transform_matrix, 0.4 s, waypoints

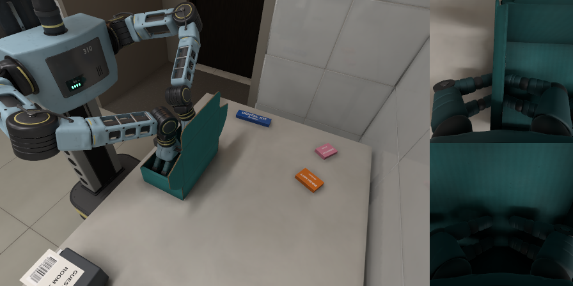R 480 -26 -6, 1 1 -100, 7 -100 -1, 20, tips 19 -19 108, 19 18 107, -19 18 107, -19 -19 107. L 517 116 8, 36 8 -93, 9 -99 -4, 5, tips 19 10 105, 19 -11 107, -19 -12 107, -19 8 104. Base. Camera 865 -425 684, -33 61 -72, 86 50 4
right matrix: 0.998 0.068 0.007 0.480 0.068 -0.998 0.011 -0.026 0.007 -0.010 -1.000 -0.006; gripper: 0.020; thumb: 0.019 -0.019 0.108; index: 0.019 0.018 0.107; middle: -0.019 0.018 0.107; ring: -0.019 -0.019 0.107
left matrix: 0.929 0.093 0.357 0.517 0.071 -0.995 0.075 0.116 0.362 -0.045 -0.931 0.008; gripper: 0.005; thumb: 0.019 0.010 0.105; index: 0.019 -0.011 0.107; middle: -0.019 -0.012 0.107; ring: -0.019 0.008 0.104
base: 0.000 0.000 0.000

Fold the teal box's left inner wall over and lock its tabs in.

right matrix: 0.998 0.068 -0.002 0.479 0.068 -0.998 0.003 -0.027 -0.001 -0.003 -1.000 -0.017; gripper: 0.032; thumb: 0.019 -0.023 0.112; index: 0.019 0.025 0.113; middle: -0.019 0.026 0.113; ring: -0.019 -0.026 0.113
left matrix: 0.922 0.080 0.380 0.517 0.061 -0.996 0.061 0.116 0.383 -0.032 -0.923 -0.007; thumb: 0.019 0.012 0.106; index: 0.019 -0.009 0.104; middle: -0.019 -0.008 0.104; ring: -0.019 0.010 0.105
